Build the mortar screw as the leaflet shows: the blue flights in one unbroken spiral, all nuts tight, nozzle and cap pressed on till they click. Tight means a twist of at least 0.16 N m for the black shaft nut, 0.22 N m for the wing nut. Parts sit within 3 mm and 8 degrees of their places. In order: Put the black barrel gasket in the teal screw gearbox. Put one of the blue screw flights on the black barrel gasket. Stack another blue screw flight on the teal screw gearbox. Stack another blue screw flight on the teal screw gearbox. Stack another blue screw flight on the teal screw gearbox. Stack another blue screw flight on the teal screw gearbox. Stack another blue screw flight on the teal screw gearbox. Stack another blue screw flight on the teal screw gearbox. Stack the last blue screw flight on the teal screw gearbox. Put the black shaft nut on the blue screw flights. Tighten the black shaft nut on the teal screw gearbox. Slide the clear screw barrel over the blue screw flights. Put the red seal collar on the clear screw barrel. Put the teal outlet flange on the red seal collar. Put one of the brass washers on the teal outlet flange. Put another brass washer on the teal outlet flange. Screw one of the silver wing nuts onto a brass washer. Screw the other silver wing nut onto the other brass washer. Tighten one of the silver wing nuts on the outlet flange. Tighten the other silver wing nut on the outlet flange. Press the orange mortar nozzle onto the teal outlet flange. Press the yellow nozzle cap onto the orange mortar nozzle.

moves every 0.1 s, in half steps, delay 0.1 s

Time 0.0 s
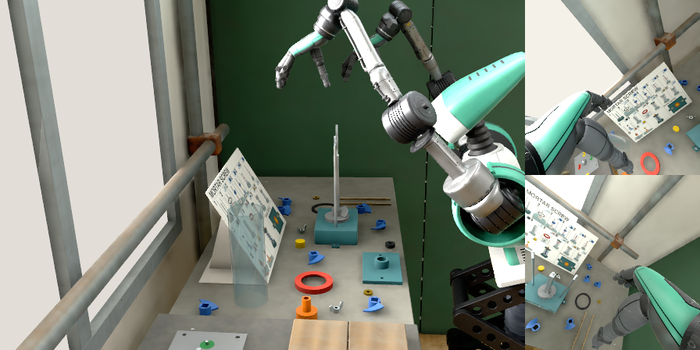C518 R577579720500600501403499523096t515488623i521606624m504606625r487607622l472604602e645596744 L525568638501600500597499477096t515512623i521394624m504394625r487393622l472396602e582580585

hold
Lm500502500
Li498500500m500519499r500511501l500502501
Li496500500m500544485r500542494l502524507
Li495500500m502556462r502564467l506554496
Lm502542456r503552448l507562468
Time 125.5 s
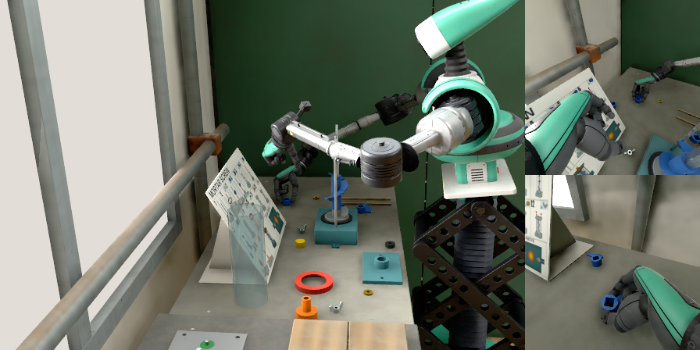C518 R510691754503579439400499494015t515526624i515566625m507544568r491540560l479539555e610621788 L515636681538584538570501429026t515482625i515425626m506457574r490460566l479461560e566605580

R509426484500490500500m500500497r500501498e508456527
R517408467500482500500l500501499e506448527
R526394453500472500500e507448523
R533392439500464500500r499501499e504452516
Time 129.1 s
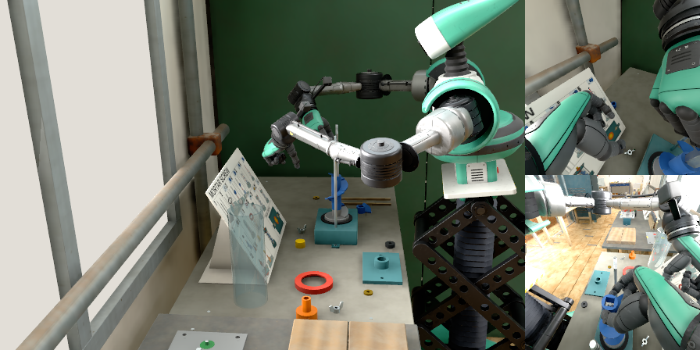C518 R549626688559579484474500403015t516526624i515566625m507544565r490542558l478541552e588596774 L515636681538584538570501429026t515482625i515425626m506457574r490460566l479461560e566605580

R500510500
R502510500
R502510500
R500506500
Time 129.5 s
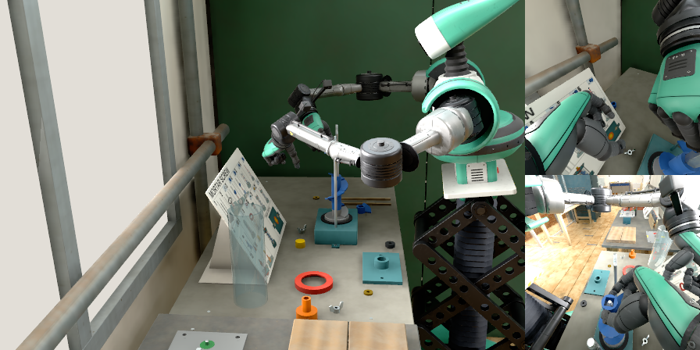C518 R549628688558580484474500403015t515526624i515566625m507544565r490542558l478541552e588597774 L515636681538584538570501429026t515482625i515425626m506457574r490460566l479461560e566605580

hold
hold
hold
R502510500
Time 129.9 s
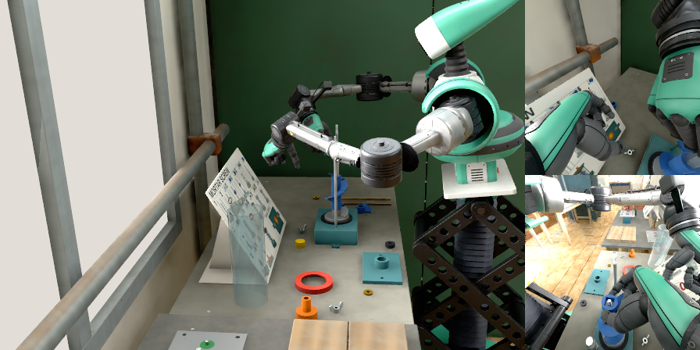C518 R549628688558580484474500403015t515526624i515566625m507544565r490542558l478541552e588597774 L515636681538584538570501429026t515482625i515425626m506457574r490460566l479461560e566605580

R502520500
R502532500
R502538500
R502542500e502514500
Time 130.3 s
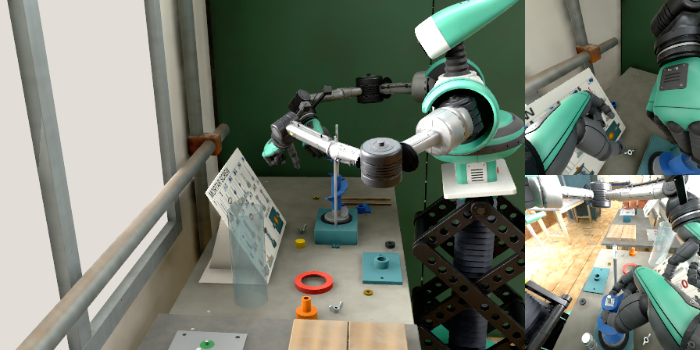C518 R549633688559580484474500403015t515526624i515566625m507544565r490542558l478541552e588599774 L515636681538584538570501429026t515482625i515425626m506457574r490460566l479461560e566605580

R502540500e500512500
R502532500e500510500
R500524500
R500512500
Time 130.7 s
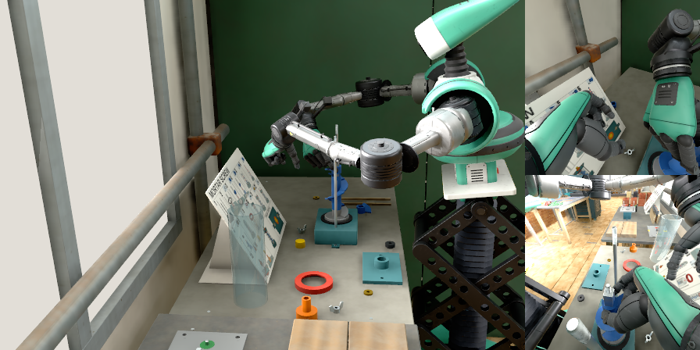C518 R549641688559580484474500403015t515526624i515566625m507544565r490542558l478541552e589602774 L515636681538584538570500429026t515482625i515425626m506457574r490460566l479461560e566605580

R502508500
hold
hold
hold
R502500500t500504499i500496499
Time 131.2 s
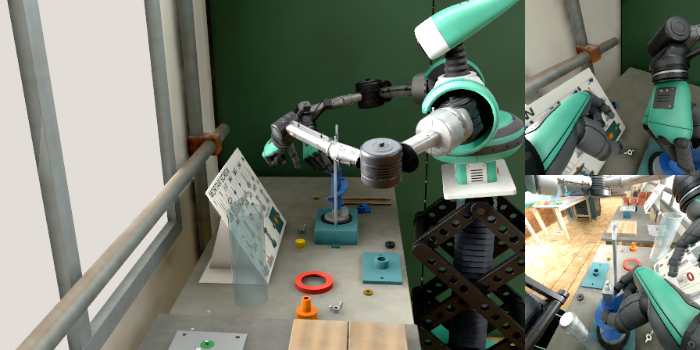C518 R549643688558580484474500403015t515526624i515566625m507544565r490542558l478541552e589603774 L515636681538584538570501429026t515482625i515425626m506457574r490460566l479461560e566605580

Rt500501500i500500501
Rt500499500i500501500
R500498502t500498500i500502500
R500496500t500498500i500502499
R500492500t500497500i500503500
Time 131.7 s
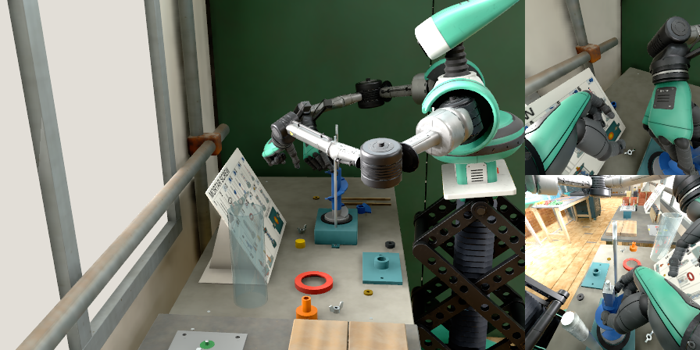C518 R549643688558580484474500403018t515524624i515568626m507544565r490542558l478541552e589603774 L515636681538584538570501429026t515482625i515425626m506457574r490460566l479461560e566605580

R500478500t500494500i500507500m500500504r500499502l500499502
R500460500t500496500m500500506r500498504l501498503
R500432500m500500506r500499503l501498503
R500408502m499500505r500500502l501498503e499458502
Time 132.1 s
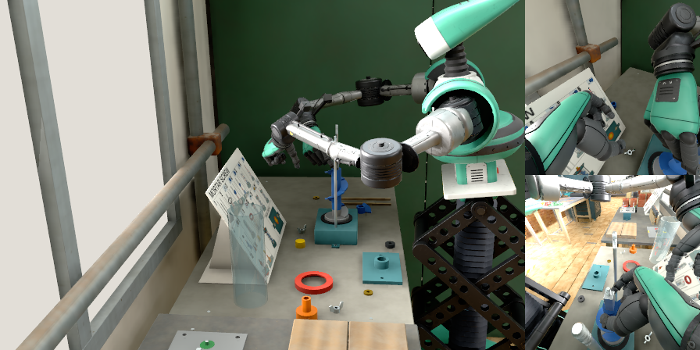C518 R549637688558580484474500403025t515519624i515575626m507544569r490541560l478539555e589602774 L515636681538584538570501429026t515482625i515425626m506457574r490460566l479461560e566605580

R493392506500504500500t500498500i500501500m499500504r500500502l500500502e499448502
R479396515500510502500l500500502e501450504
R447446537501526504500r500500502e507474513
R417500558501542504500r500500502l501500502e518496525
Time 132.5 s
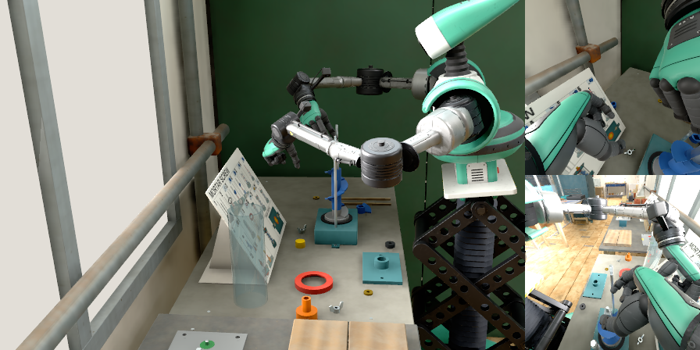C518 R544616691555581480466500406028t514518624i515576626m506544574r490541563l478539558e589591776 L515636681538584538570501429026t515482625i515425626m506457574r490460566l479461560e566605580

R401538568501552504500r500500502e518510527
R401550568503552503500r500500502e517512521
R404554565503552505500e512514516
R404552565503550505500r500499501e509512510
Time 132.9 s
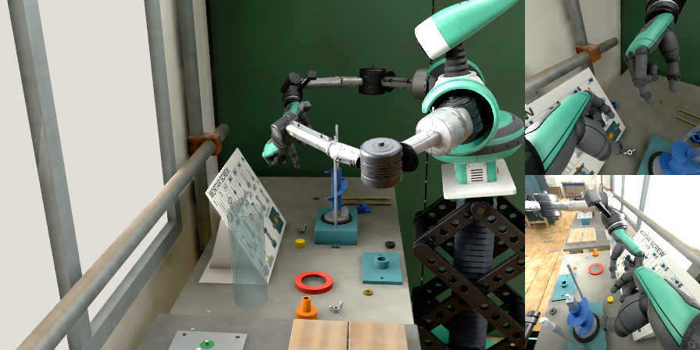C518 R524625705543582462435499424028t514517624i515576626m506544574r490541565l479539559e592593780 L515636681538584538570501429026t515482625i515425626m506457574r490460566l479461560e566605580

R404554565505550505500
R402554566505552505500
R402554566505552505500
R404556565507552504500
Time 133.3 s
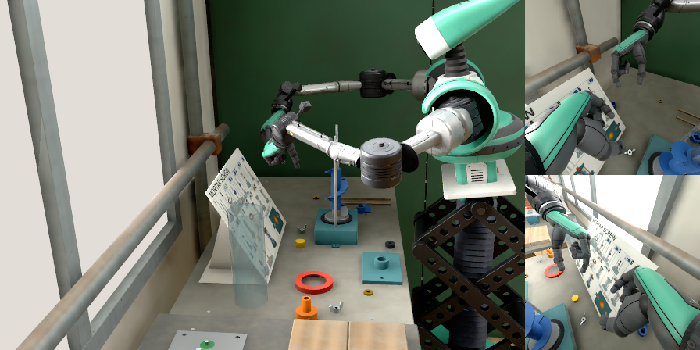C518 R506634717528584453415499448028t514517624i515576626m506544574r490540566l479539559e592596780 L515636681538584538571501429026t515482625i515425626m506457574r490460566l479461560e566605580

R407558560507550504500e484508477
R411560558507548503500e480508468
R423560549505542503500
R439560539505534503500
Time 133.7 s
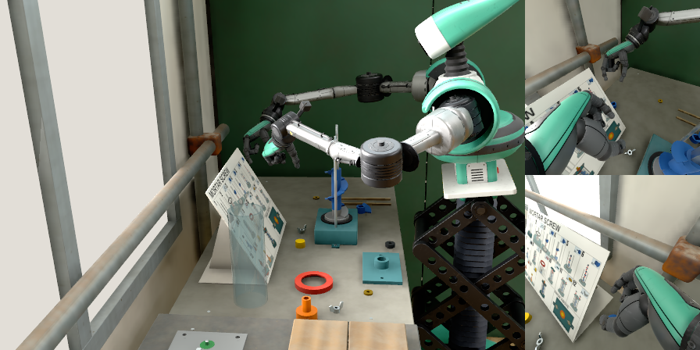C518 R487645729510586449402499479028t514517624i515576626m506544574r490540566l479539559e589598775 L515636681538584538571501429026t515482625i515425626m506457574r490460566l479461560e566605580

R460554524504522501500
R478546511502512501500
R493528504
hold
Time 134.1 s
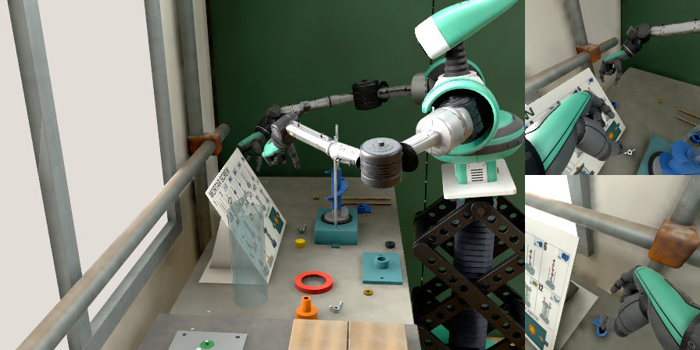C518 R479655734503586450400499493028t514517624i515576626m506544574r490540566l479539559e585603768 L515636681538584538570501429026t515482625i515425626m506457574r490460566l479461560e566605580

R500500500
hold
B499500500
B494500500
B486501500
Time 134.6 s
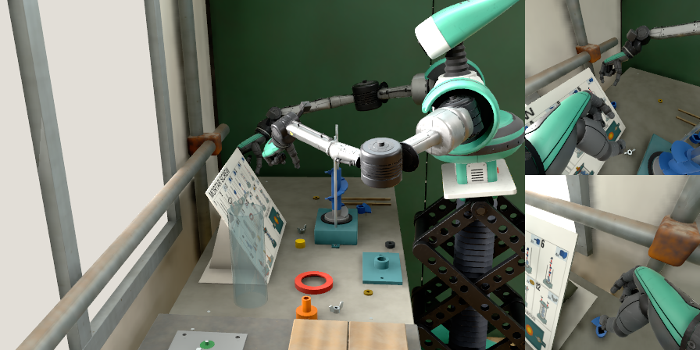C518 R479656734502587450400498493028t514517624i515576626m506544574r490540566l479539559e585604768 L515636681538584538570500429026t515482625i515425626m506457574r490460566l479461560e566605580

B484501500
hold
hold
hold
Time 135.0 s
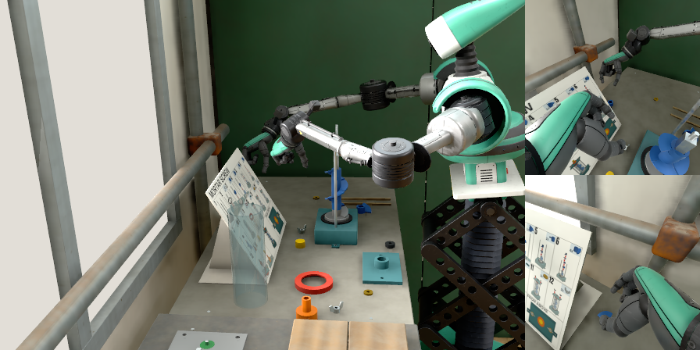C518 R485654732501587450400497493028t514517624i515576626m506544574r490540566l479539559e590604767 L521635679537584539570501429026t515482625i515425626m506457574r490460566l479461560e571605579

hold
hold
hold
hold
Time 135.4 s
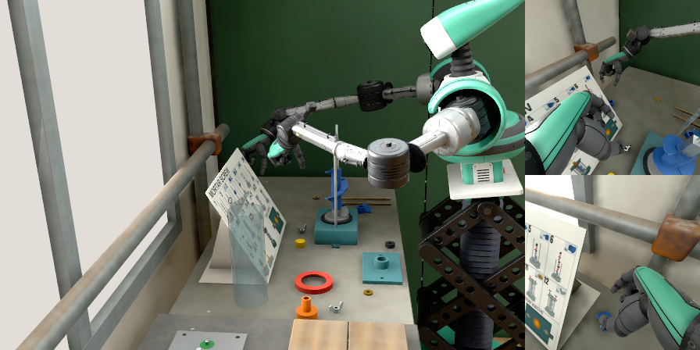C518 R483656733502587450400498493028t514517624i515576626m506544574r490540566l479539559e590604767 L519636680538584538570500429026t515482625i515425626m506457574r490460566l479461560e570605579

hold
hold
hold
hold
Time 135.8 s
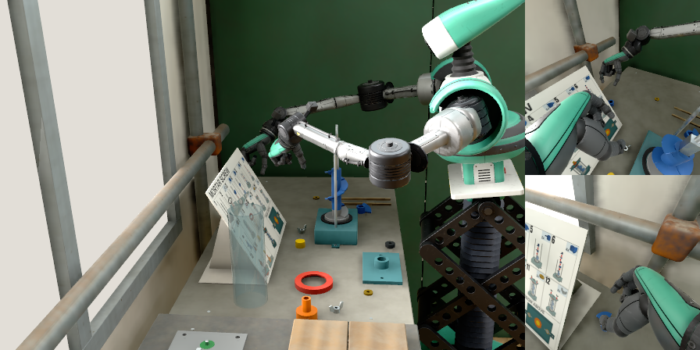C518 R483656733502587450400498493028t514517624i515576626m506544574r490540566l479539559e590604767 L519636680538584538570500429026t515482625i515425626m506457574r490460566l479461560e571605579

R502504500e500514500 L502504500e500514502
R502520500e501544504 L500520500e499544504
R500542500500500498500e502574508 L498538500500500498500e497572507
R498556500e500590510 L498554500e496588507
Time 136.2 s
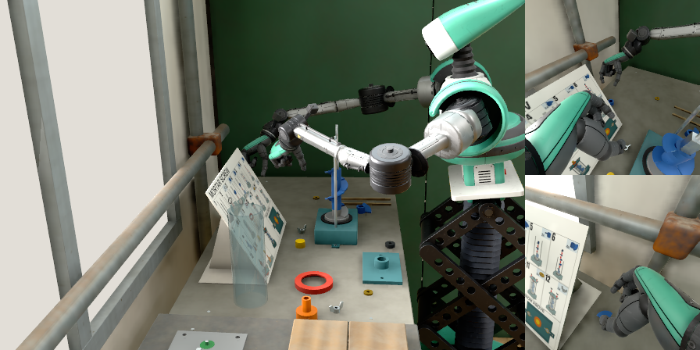C518 R484660732502586450400499493028t514517624i515576626m506544574r490540566l479539559e590612767 L519640680538584538570500429026t515482625i515425626m506457574r490460566l479461560e570613580

R496560501e500592510 L498558500e495588505
R498552500e500586510 L500552500e495580505
R502542500500500500500e501576512 L500542500e495570503
R502538500e499572513 L502540500e495566503
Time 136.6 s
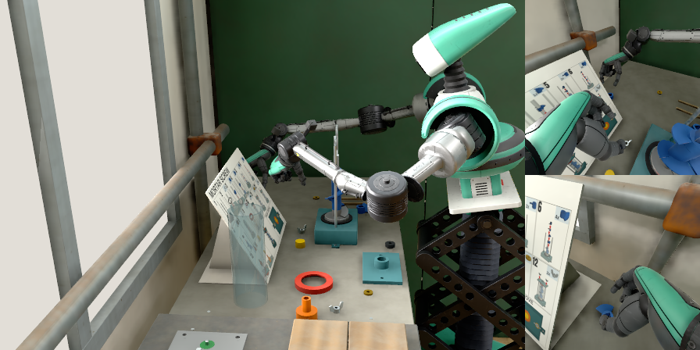C518 R483671733503586450400499493028t514517624i515576626m506544574r490540566l479539559e590626769 L519650680539584538570500429026t515482625i515425626m506457574r490460566l479461560e570626580

R500540500e498572511 L502542500e492568502
R500542500e498576511 L500542500e493570504
R500536500e498578509 L500538500e491570504
R502526500500500502500e497578507 L502528500e489570507
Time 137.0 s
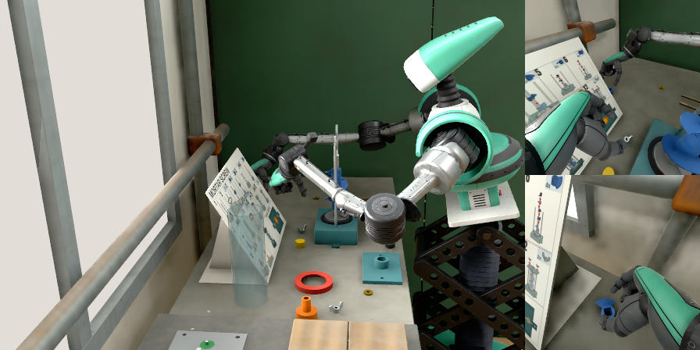C518 R483679733503586450400499493028t514517624i515576626m506544574r490540566l479539559e590641771 L519659680538584538571500429026t515482625i515425626m506457574r490460566l479461560e569640581

Re497564503 L504510499500500502500e492556508
R500496500 L502498500e496530507
L502494500
R502494500
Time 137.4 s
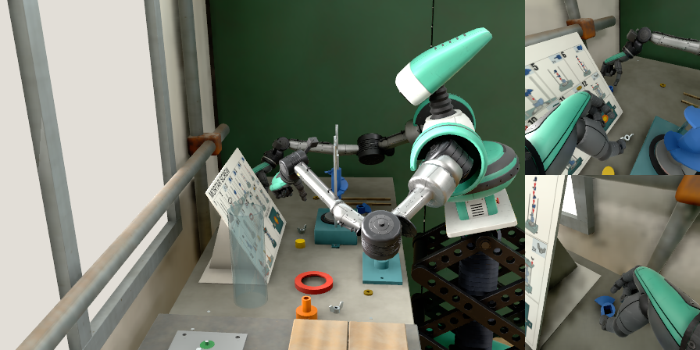C518 R483681733502586450400498493028t514517624i515576626m506544574r490540566l479539559e590653772 L519661680537584538571501429026t515482625i515425626m506457574r490460566l479461560e567651582

hold
hold
R500514500
R502522500502502500500
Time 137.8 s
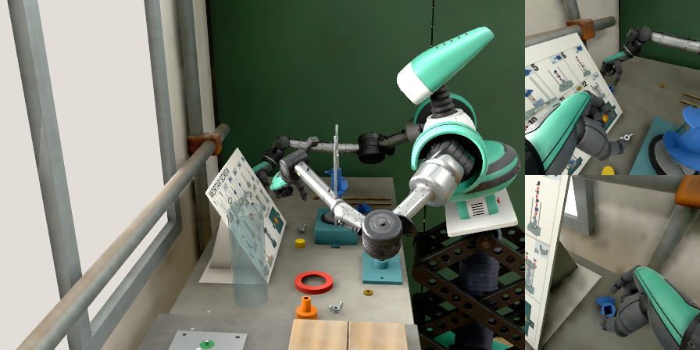C518 R483681733502586450400498493028t514517624i515576626m506544574r490540566l479539559e590653772 L519661680538584538571501429026t515482625i515425626m506457574r490460566l479461560e567651582

R504534499
R502540500
R500538500
R500524500
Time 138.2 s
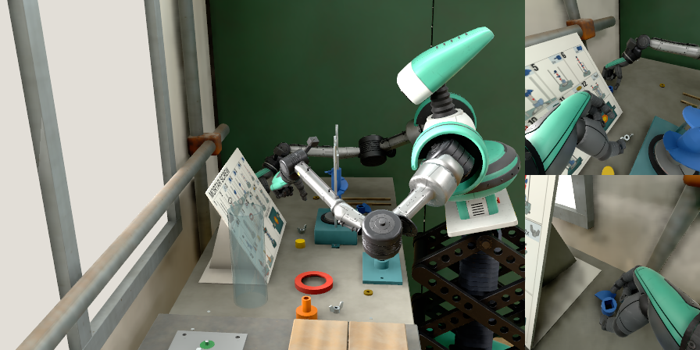C518 R484688733502587450400498494028t514517624i515576626m506544574r490540566l479539559e591655771 L519661680538584538570501429026t515482625i515425626m506457574r490460566l479461560e567651582

R502512500
hold
hold
Rt501503501i500497500
Rt501505501i500494500
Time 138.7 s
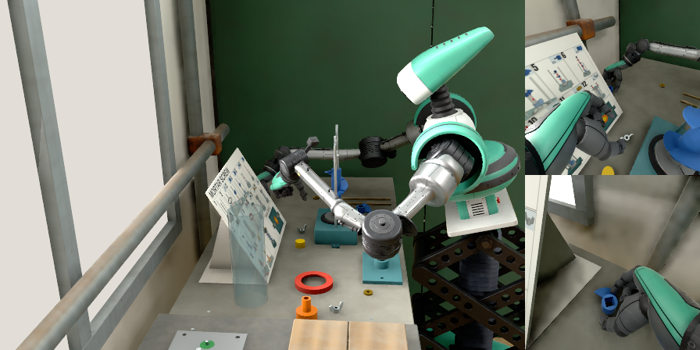C518 R484690733502587450400498494028t514517624i515576626m506544574r490540566l479539559e591656771 L519661680538584538570501429026t515482625i515425626m506457574r490460566l479461560e567651582

Rt500505500
Rt500506500i500494500
Rt500506500i500494500
Ri500494500
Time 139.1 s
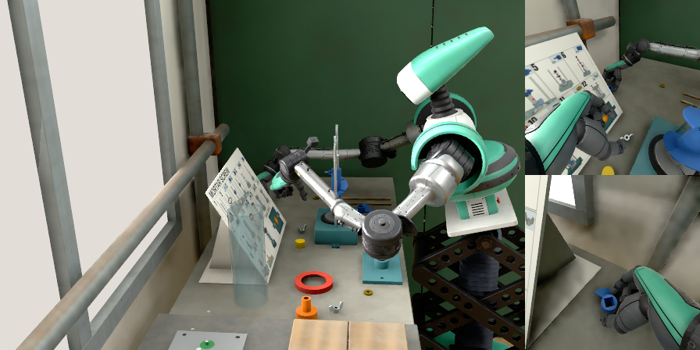C518 R484690733501587450400498494019t515524625i515571626m506544574r490540566l479539559e591656771 L519661680538584538570501429026t515482625i515425626m506457574r490460566l479461560e567651582

Rt500500499i500493500
Ri500493499
Ri500492499
Rt500506499i500495498
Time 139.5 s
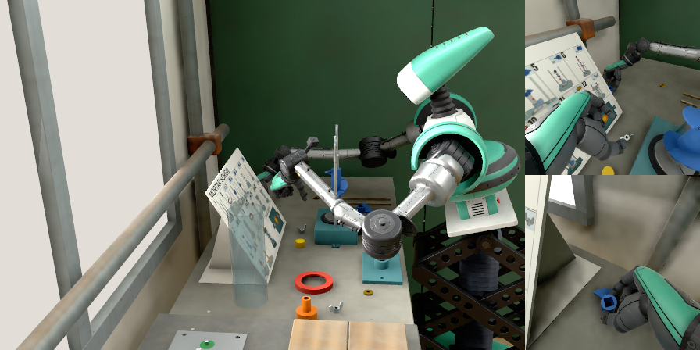C518 R484690733501587450400498494016t515524624i515567626m506544574r490540566l479539559e591656771 L519661680538584538570501429026t515482625i515425626m506457574r490460566l479461560e567651582

Rt501511498i501493498m500500497r500501498l500501498
Rt501512498r500500497l501500497
hold
Rt501509499m500500497r500500497l501500497
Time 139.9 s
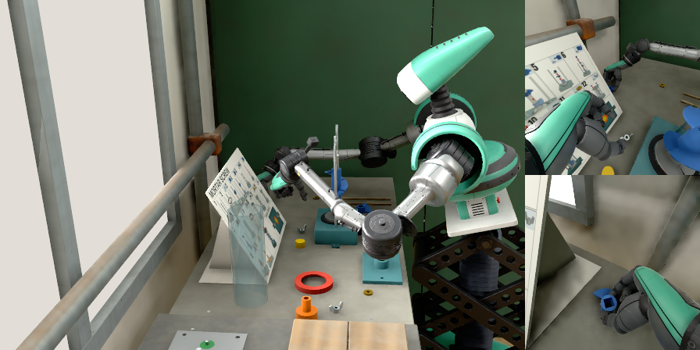C518 R484690733502587450400498494015t515525624i515565625m506544572r490540564l479539558e591656771 L519661680538584538570501429026t515482625i515425626m506457574r490460566l479461560e567651582

Rm500500497r500500497
hold
Rm500500497r500500497l500501498
R500496500
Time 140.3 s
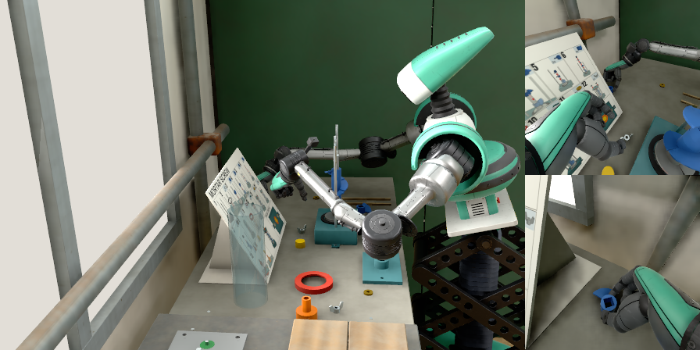C518 R484690733502587450400498494015t515525625i515565626m506544568r490540560l479539554e591656771 L519661680538584538570501429026t515482625i515425626m506457574r490460566l479461560e567651582

R500480500m500500497r500501498
R500458502
R507428504i501492498m500501498r500501499l500501499
R517404510500498500500
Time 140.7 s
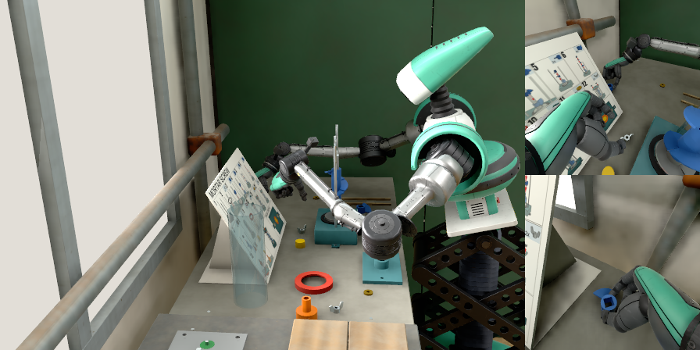C518 R484683733502587450400498494015t515526625i515566626m506544565r490541559l479540553e591654772 L519661680538584538570500429026t515482625i515425626m506457574r490460566l479461560e567651582

R526386516
R533378519500496500500r499501499
R539376518500494500500
R542374515498494499500
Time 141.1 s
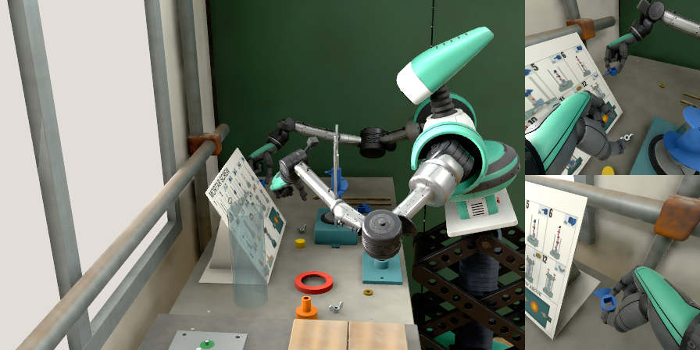C518 R490662736502587451400498492015t515526625i515566626m506545564r490542558l479541552e592649777 L519661680538584538570501429026t515482625i515425626m506457574r490460566l479461560e567651582

R549378507498492499500
R555380498500488498500
R565390479500484500500
R573402459500480500500
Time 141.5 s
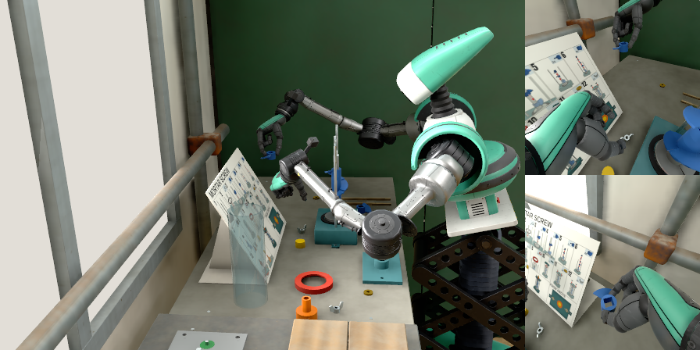C518 R500638737505587451401498486015t515526625i515566626m506545564r490542557l478541552e593641782 L519661680538584538570501429026t515482625i515425626m506457574r490460566l479461560e567651582

R578424437500474498500e495476503
R580444418500470498500
R578464404500468498500
R578478396500468498500
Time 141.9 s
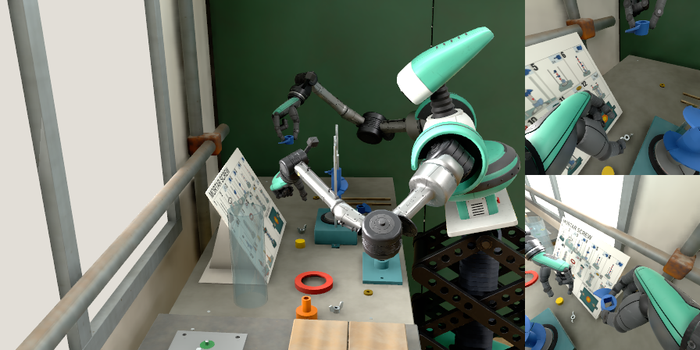C518 R516624723514587453405498469015t515526625i515566626m506545564r490542557l478541552e592637783 L519661680538584538570500429026t515482625i515425626m506457574r490460566l479461560e567651582

R578486394500466498500
R580490393498464500500
R580484401498460500500
R580478412500458498500
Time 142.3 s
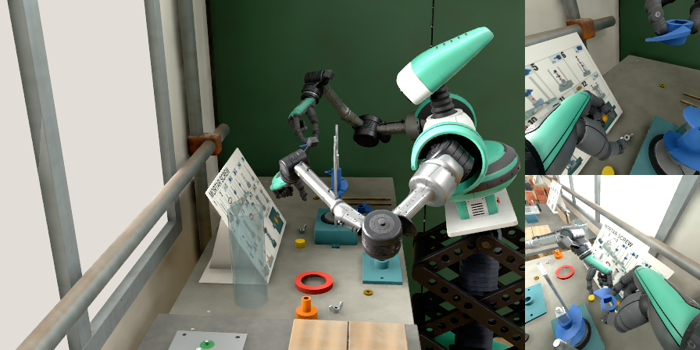C518 R533621701525587457415498447015t515526625i515566626m506545564r490542557l478541552e588638778 L519661680538584538570500429026t515482625i515425626m506457574r490460566l479461560e567651582

R575472433500460498500
R566474458500464500500
R545492481498474500500
R523514495498484499500
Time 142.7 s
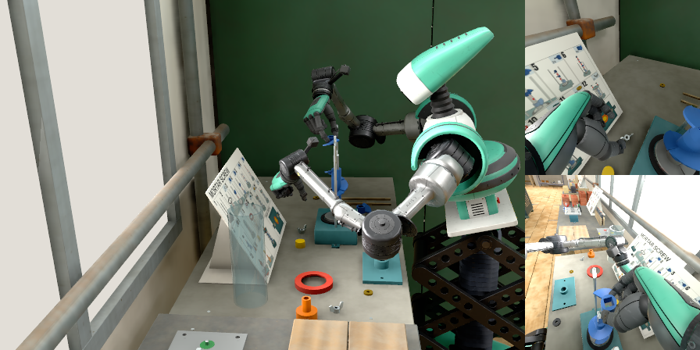C518 R548617689535587466432499426015t515526625i515566626m506545564r490542557l478541552e583637771 L519661680538584538570501429026t515482625i515425626m506457574r490460566l479461560e567651582

R508516500
R502506501
hold
hold
R500502500
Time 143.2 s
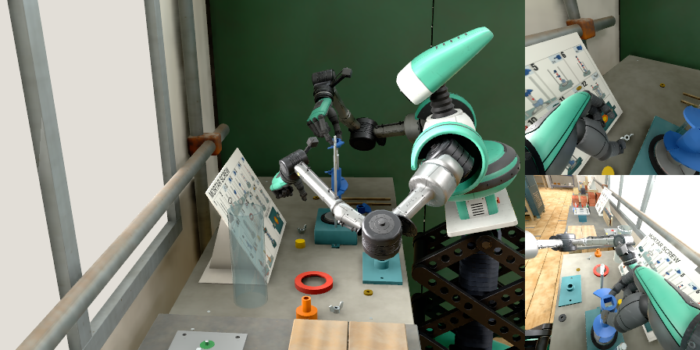C518 R549619689537587467436499423015t515526625i515566626m506545564r490542557l478541552e583639771 L519661680538584538570501429026t515482625i515425626m506457574r490460566l479461560e567651582

R500504498
R500506498
R500508498500502502500
R500508500
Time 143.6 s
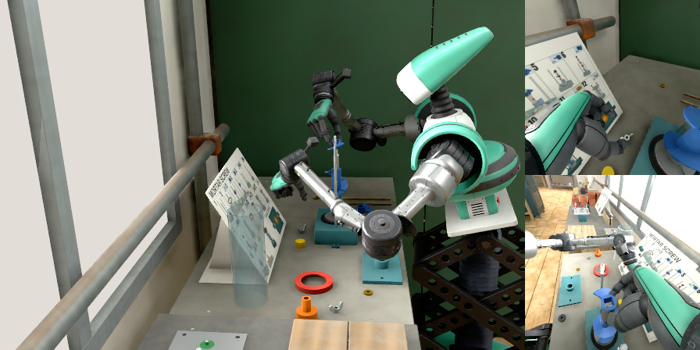C518 R549620688537587467436499424015t515526625i515566626m506545564r490542557l478541552e583639771 L519661680538584538570501429026t515482625i515425626m506457574r490460566l479461560e567651582

R502508500
R502508500
R500508500
R500508500
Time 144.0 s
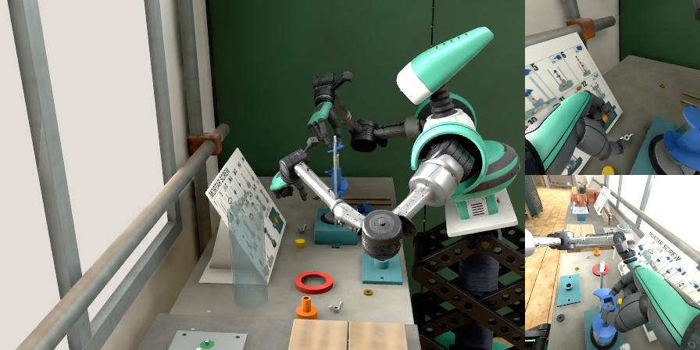C518 R549622688536587467435498424015t515526625i515566626m506545564r490542557l478541552e584641771 L519661680538584538570501429026t515482625i515425626m506457574r490460566l479461560e567651582

R500510500
R500510500
R500510500
R500508500
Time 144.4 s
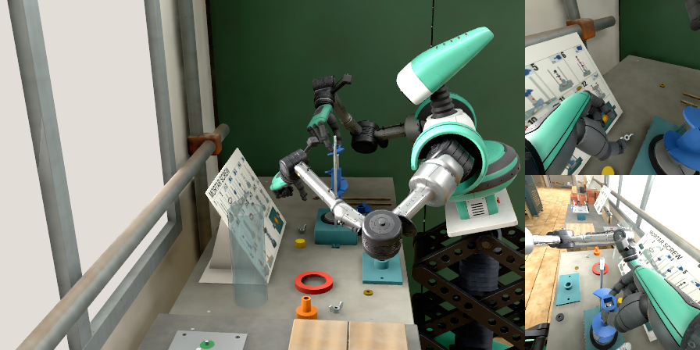C518 R549624688536587467435498424015t515526625i515566626m506545564r490542557l478541552e585642771 L519661680538584538570501429026t515482625i515425626m506457574r490460566l479461560e567651582

R502508500
R502508500
R500510500
R500510500
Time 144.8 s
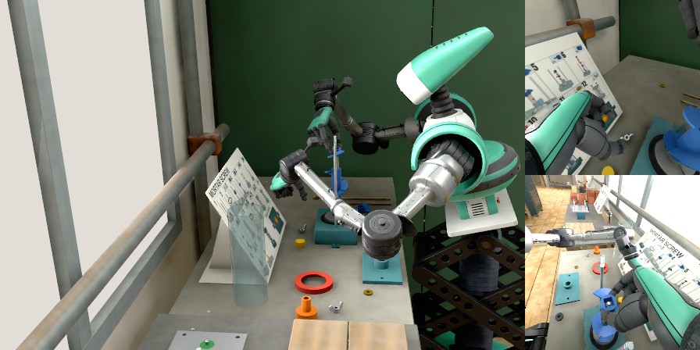C518 R549626688536587467435498424015t515526625i515566626m506545564r490542557l478541552e585643772 L519661680538584538570501429026t515482625i515425626m506457574r490460566l479461560e567651582

R500510500
R500506500
hold
hold
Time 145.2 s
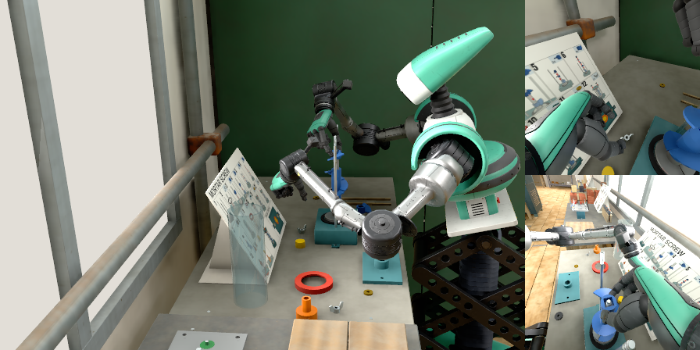C518 R549628688536587467435498424015t516525625i515566626m506545564r490542557l478541552e586644772 L519661680538584538570501429026t515482625i515425626m506457574r490460566l479461560e567651582

R502510500
R502520500
R500528500
R500528500e510510510
R500526500
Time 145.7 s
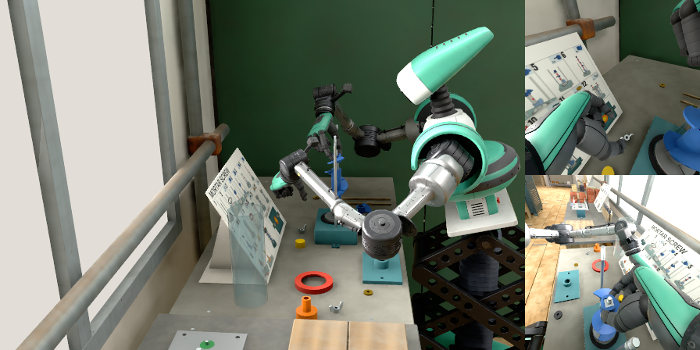C518 R549632688536587467435498424015t516525625i515566626m506545564r490542557l478541552e587647773 L519661680538584538570501429026t515482625i515425626m506457574r490460566l479461560e567651582

R502522500
R500514500
R500506500
R500502500
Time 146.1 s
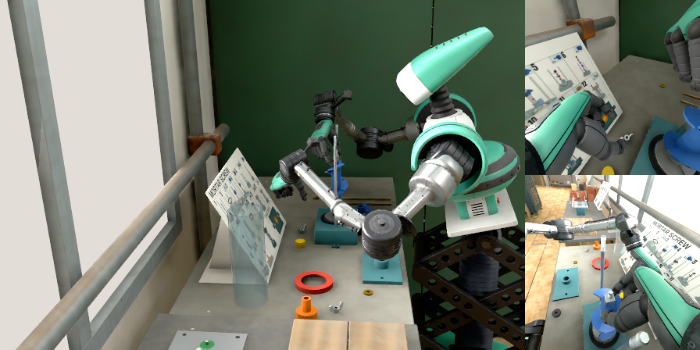C518 R549636688536587467435498424015t516525625i515565626m506545564r490542557l478541552e589649774 L519661680538584538570501429026t515482625i515425626m506457574r490460566l479461560e567651582

hold
hold
hold
Lt500503500i500496500m500500504
Lt500512501i502487501m499499519
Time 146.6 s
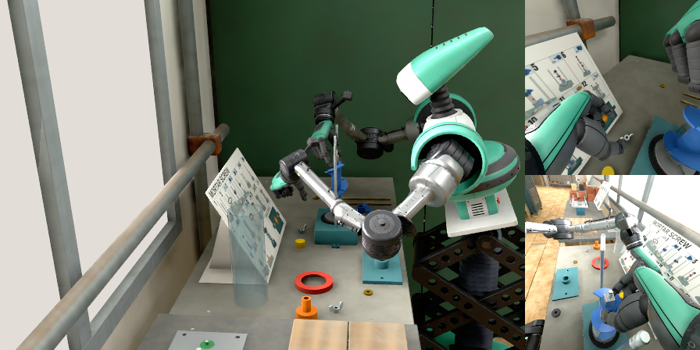C518 R549637688536587467435498424015t516525625i515565626m506545564r490542557l478541552e589649774 L519661680538584538570501429026t515482625i515425626m506457574r490460566l479461560e567651582

Lt500523500i506476500m498471544
Lt500525499i507476499m498445545
Rt499509498i501493499 Lt500519497i506483497m501446529
Lt500510498i504492498m502462508
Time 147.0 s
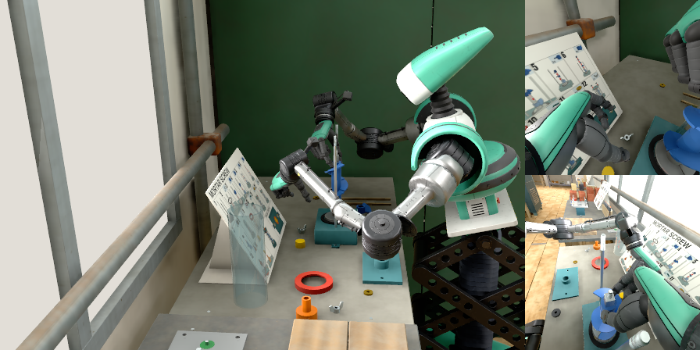C518 R549637688536587467435498424015t516525625i515566626m506545564r490542557l478541552e589649774 L519661680538584538570501429070t515502625i520402626m504433618r490460566l479461560e567651582

Li502497499m502483500
hold
Rt500506499i500494499
Rt500502500i500498500
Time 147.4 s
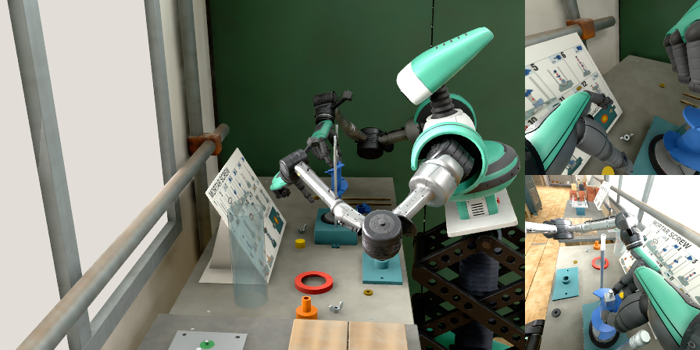C518 R549637688536587467435498424015t515525625i515566626m506545564r490542557l478541552e589649774 L519661680538584538570501429096t515512623i524394624m506394625r490460566l479461560e567651582

R500502500t500499500i500501500
R500500500t500499500i500501500
Rt500498500i500502500
R502498500t500498500i500503500
R502494500t500495500i500508500m500500502r500500501l500500501
R502476500t500494500i500510499m500499505r500500502
R500456500t500496499i500506499m500500506r500499506l501497503
